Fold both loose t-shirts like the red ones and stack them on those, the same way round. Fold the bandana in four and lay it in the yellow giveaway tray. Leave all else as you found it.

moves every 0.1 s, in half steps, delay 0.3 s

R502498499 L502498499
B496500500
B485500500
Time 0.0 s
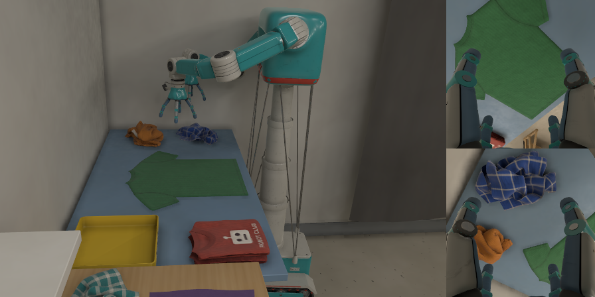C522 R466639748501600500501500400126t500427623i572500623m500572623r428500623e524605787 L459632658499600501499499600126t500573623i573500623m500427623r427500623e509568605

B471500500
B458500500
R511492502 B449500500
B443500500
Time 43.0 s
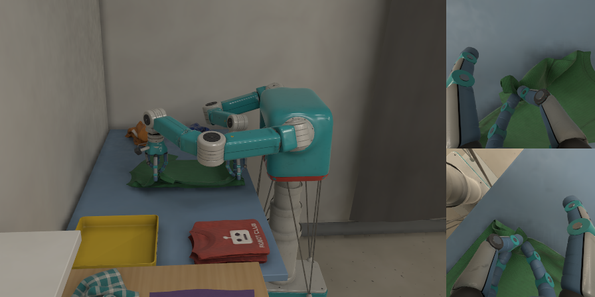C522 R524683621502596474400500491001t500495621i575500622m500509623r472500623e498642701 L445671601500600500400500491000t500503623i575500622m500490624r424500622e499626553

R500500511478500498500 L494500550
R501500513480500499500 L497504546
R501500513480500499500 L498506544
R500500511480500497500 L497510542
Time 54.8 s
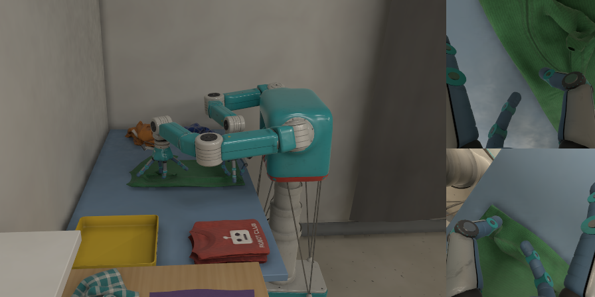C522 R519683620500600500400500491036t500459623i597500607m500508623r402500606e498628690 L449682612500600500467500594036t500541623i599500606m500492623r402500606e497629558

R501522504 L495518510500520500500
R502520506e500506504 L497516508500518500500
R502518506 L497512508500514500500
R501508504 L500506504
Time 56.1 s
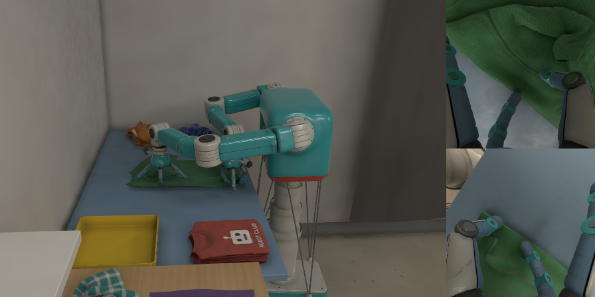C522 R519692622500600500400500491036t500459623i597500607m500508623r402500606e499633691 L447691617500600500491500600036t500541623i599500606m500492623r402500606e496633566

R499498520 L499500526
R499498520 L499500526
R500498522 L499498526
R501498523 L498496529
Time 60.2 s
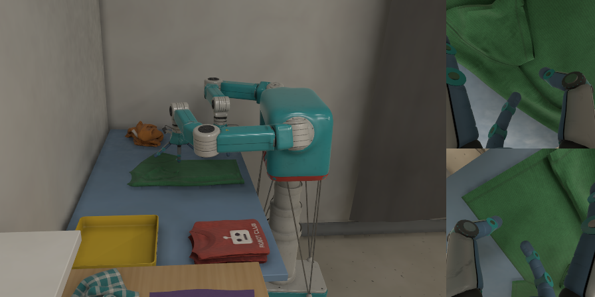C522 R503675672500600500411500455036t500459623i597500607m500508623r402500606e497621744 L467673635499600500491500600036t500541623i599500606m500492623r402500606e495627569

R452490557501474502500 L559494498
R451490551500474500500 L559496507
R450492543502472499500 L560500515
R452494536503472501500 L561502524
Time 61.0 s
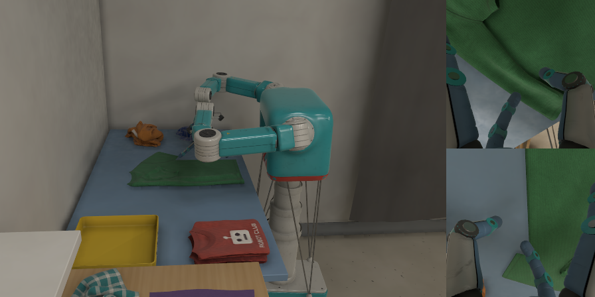C522 R482672693500600500436500423036t500459623i597500607m500508623r402500606e505619761 L493673637499600500491500600036t500541623i599500606m500492623r402500606e496628566

R448502510501470502500 L554504545
R447504508500470500500 L550506545
R446504506500470500500 L545508545
R445506507501472502500 L541508544
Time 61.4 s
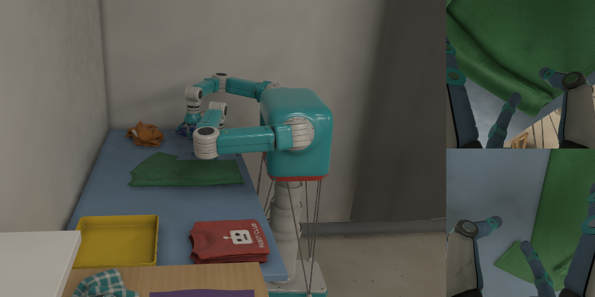C522 R472673695500600500451500413036t500459623i597500607m500508623r402500606e504620760 L503674645499600500491500600036t500541623i599500606m500492623r402500606e495629573

R448506505501472502500 L534508543
R449508502501474502500 L529508540
R451508502500476500500 L526508539
R453510501500478500500 L523510538
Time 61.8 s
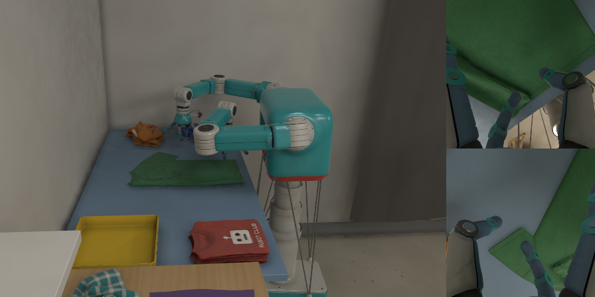C522 R458675697500600500474500403036t500459623i597500607m500508623r402500606e501621755 L513677656500600500491500600036t500541623i599500606m500492623r402500606e495631587

R457510500499480503500 L520514540
R461510498499482503500 L517514538
R463508499500484500500 L515514539
R467510498500486500500 L513516538
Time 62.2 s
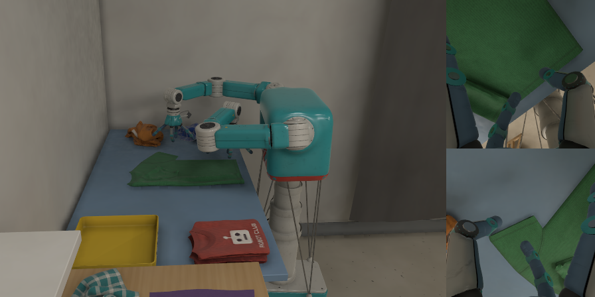C522 R448677697500600500490500400036t500459623i597500607m500508623r402500606e499623749 L518680664500600500491500600036t500541623i599500606m500492623r402500606e496632596

R471514496501488502500 L512516536
R474518495501490502500 L511516534501502502500
R476520494500492500500 L508514531
R478524493500492500500 L506514528500500500500
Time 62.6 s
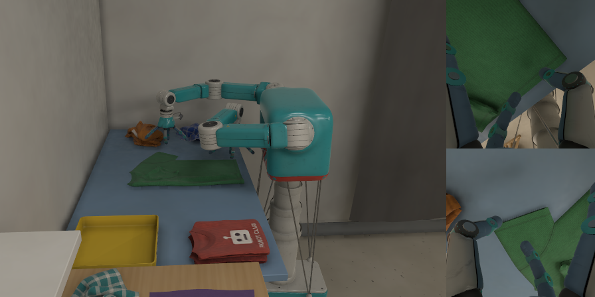C522 R441680697500600500500500400036t500459623i597500607m500508623r402500606e497625744 L521683672500600500491500600036t500541623i599500606m500492623r402500606e498633602

R483524494501492502500 L506512526
R485520495501494502500 L505510524
R493510498 L503504514
R499502498 L501500504
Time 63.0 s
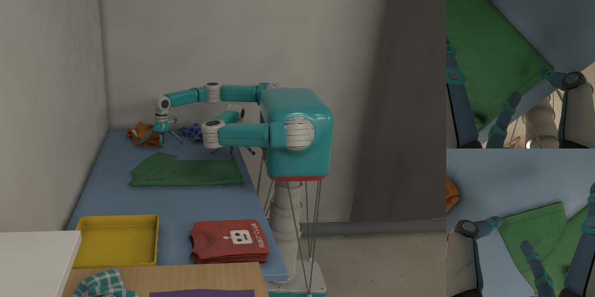C522 R436685696500600500507500400036t500459623i597500607m500508623r402500606e495627738 L522687678500600500491500600036t500541623i599500606m500492623r402500606e501635609

hold
hold
Lt500491500
Lt500489500
Lt500490500
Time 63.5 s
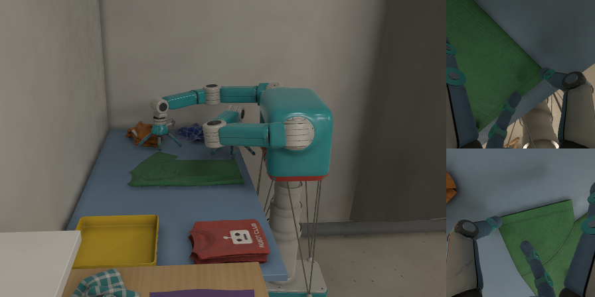C522 R434688695500600500509500400036t500459623i597500607m500508623r402500606e495629735 L522688681500600500491500600036t500541623i599500606m500492623r402500606e502635612

hold
hold
hold
hold
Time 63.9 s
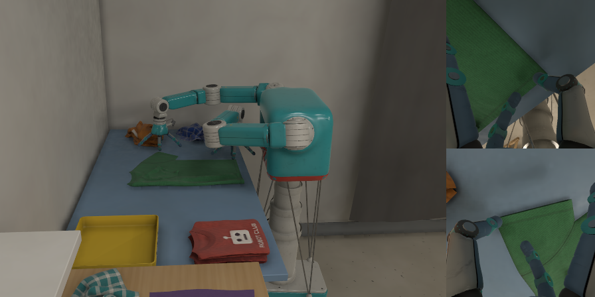C522 R434688695500600500509500400036t500459623i597500607m500508623r402500606e495629735 L522688681500600500491500600025t500530624i599500606m500492623r402500606e502635612

hold
hold
Rt500506500
hold
Rt500505500
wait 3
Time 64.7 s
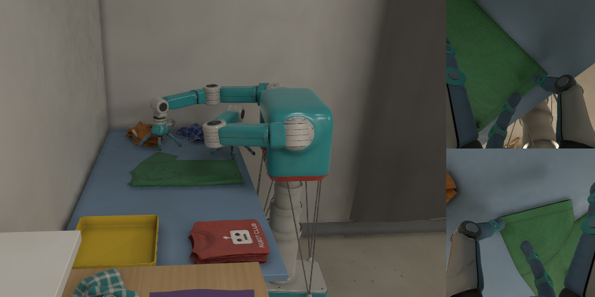C522 R434688695500600500509500400030t500465623i597500607m500508623r402500606e495629735 L522688681500600500491500600025t500530624i599500606m500492623r402500606e502635612

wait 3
R498500501 L503500501
R496502500 L503502503503500501500
R496504500 L504504505504500500500
R496506500 L506506504
R496508500 L506508504503500501500
R494508500 L503508503503500501500
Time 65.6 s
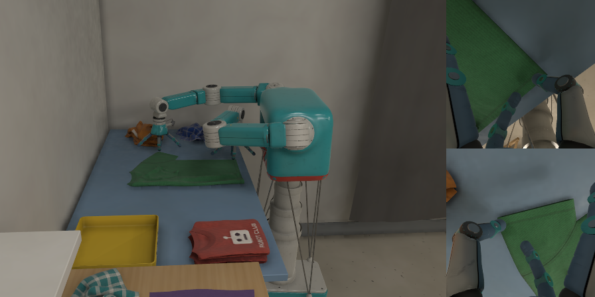C522 R433688695500600500509500400030t500465623i597500607m500508623r402500606e494629734 L522689681499600501491499600025t500530624i599500606m500492623r402500606e502636612

R496508500 L503510501
R498510501 L503510501502500499500
R500510500 L503510501
R500508500 L503508501
